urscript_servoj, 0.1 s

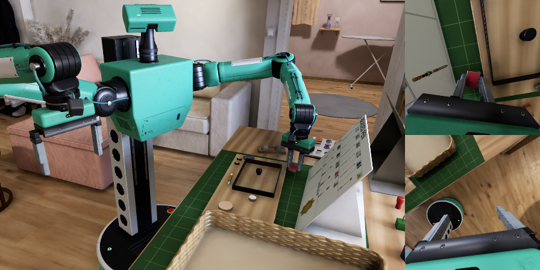R joints 1 112 13 103 115 -98 17, 445 -532 304, 0 0 -100, 0 -100 0, 110. L joints 103 38 -114 94 100 -74 -39, 627 213 52, 0 -1 -100, -100 1 0, 29. Torso joints 537. Base. Camera 1054 -788 624, -61 68 -40, 74 67 1
servoj([0.0249, 1.9604, 0.2239, 1.7892, 2.0106, -1.7113, 0.2897]) # right
rq_move(0) # right
servoj([1.7926, 0.6689, -1.9826, 1.6351, 1.7376, -1.2870, -0.6724]) # left
rq_move(188) # left
set_torso([0.537])
set_base([0.000, 0.000, 0.0000])

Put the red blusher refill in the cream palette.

servoj([0.0245, 1.9596, 0.2230, 1.7898, 2.0090, -1.7104, 0.2898]) # right
servoj([1.8081, 0.7750, -2.0020, 1.6701, 1.7170, -1.2986, -0.7051]) # left
rq_move(201) # left
set_base([0.000, 0.000, -0.0005])
